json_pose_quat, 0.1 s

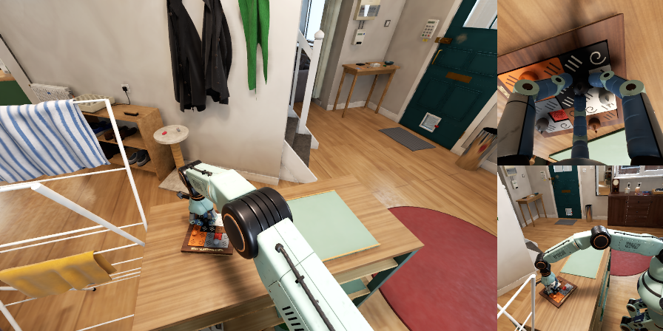R 550 373 860, 2 -2 -100, 62 -78 2, 26, tips 0 -20 146, 18 11 147, -19 11 147. Base. Camera 59 208 1532, 78 -2 -62, -2 -100 0
{"arm": {"position": [0.550, 0.373, 0.860], "rotation": [0.011, 0.945, 0.328, 0.005], "gripper": 0.026, "thumb": [0.000, -0.020, 0.146], "index": [0.018, 0.011, 0.147], "middle": [-0.019, 0.011, 0.147]}, "base": [0.000, 0.000, 0.000]}

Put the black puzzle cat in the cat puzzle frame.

{"arm": {"position": [0.548, 0.371, 0.883], "rotation": [0.008, 0.944, 0.330, 0.011], "gripper": 0.035, "thumb": [0.000, -0.029, 0.147], "index": [0.025, 0.014, 0.147], "middle": [-0.025, 0.014, 0.147]}}
